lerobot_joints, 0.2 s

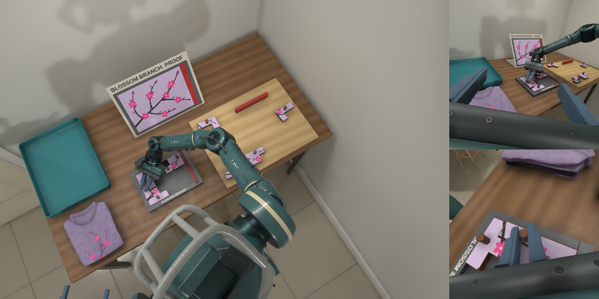R joints 72 15 -112 52 -26 58 -108, 484 7 43, -29 73 -61, 93 38 0, 12. L joints -32 14 61 131 -59 84 -67, 261 326 287, 67 -74 -8, -74 -66 -11, 110. Torso joints 415. Base. Camera 37 -42 1349, 25 -23 -94, -67 -74 0
{"right_j1.pos": 71.8, "right_j2.pos": 15.5, "right_j3.pos": -112.0, "right_j4.pos": 52.4, "right_j5.pos": -25.9, "right_j6.pos": 58.0, "right_j7.pos": -107.8, "right_grip.pos": 11, "left_j1.pos": -32.1, "left_j2.pos": 14.1, "left_j3.pos": 60.6, "left_j4.pos": 131.0, "left_j5.pos": -58.7, "left_j6.pos": 84.0, "left_j7.pos": -67.0, "left_grip.pos": 100, "t1.pos": 415.5, "forward.pos": 0.0, "left.pos": 0.0, "turn_left.pos": 0.0}

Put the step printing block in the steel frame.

{"right_j1.pos": 71.3, "right_j2.pos": 15.1, "right_j3.pos": -111.9, "right_j4.pos": 51.5, "right_j5.pos": -25.9, "right_j6.pos": 58.2, "right_j7.pos": -108.2, "right_grip.pos": 0, "left_j1.pos": -32.1, "left_j2.pos": 14.1, "left_j3.pos": 60.6, "left_j4.pos": 131.0, "left_j5.pos": -58.7, "left_j6.pos": 84.0, "left_j7.pos": -67.0, "left_grip.pos": 100, "t1.pos": 415.5, "forward.pos": 0.0, "left.pos": 0.0, "turn_left.pos": 0.0}
